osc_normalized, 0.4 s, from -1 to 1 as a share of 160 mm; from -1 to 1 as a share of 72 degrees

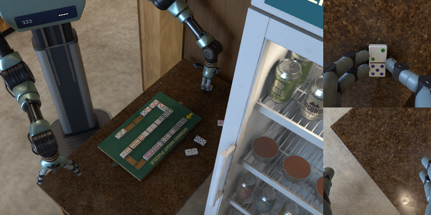R 580 -107 110, 0 0 -100, 0 100 0, 126, tips 0 -75 146, 12 74 147, -12 74 147. L 259 658 20, 0 0 -100, -74 68 0, 22, tips 0 21 145, 12 -19 146, -12 -18 146. Base. Camera 1368 40 1398, -59 20 -78, 32 95 0

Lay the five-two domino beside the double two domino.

[0.000, 0.000, 0.000, 0.000, 0.000, 0.000, -1.00, 0.000, 0.000, 0.000, 0.000, 0.000, 0.000, 0.000, 0.000, 0.000, 0.028, -0.110, 0.123, -0.001, -0.002, 0.046, 0.90, 0.000, -0.016, -0.003, 0.000, 0.015, -0.001, 0.000, 0.014, -0.001, 0.000, 0.000, 0.000]
